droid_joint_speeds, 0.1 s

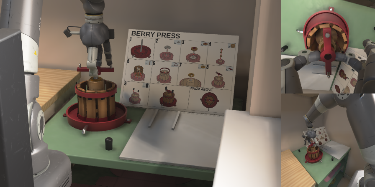R joints -13 22 -17 92 -14 75 -36, 627 -3 177, 5 0 -100, 99 15 5, 30, tips 0 -29 157, 30 96 176, 0 25 160, -30 104 173. Torso joints 624. Base. Camera -818 -510 683, 91 22 -36, 24 -97 1

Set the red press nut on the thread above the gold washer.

[-0.30, 0.04, -0.35, 0.00, 0.06, 0.02, 1.84, 0.90, 0.000, 0.000, 0.000, 0.000, 0.000, 0.000, 0.000, 0.000, 0.000, 0.000, 0.000, 0.000, 0.000, 0.000, 0.000, 0.00]
